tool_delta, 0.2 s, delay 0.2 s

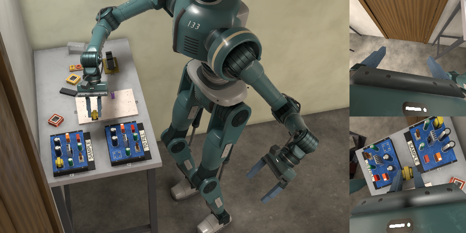R -301 1359 1288, 3 86 -50, -100 -2 -8, 26. L 267 1284 900, -67 66 -35, -26 23 94, 110. Base. Camera 2300, 0 73 68, 100 0 0

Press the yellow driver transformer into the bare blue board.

R576442556510500485474 L500500500 B500500500
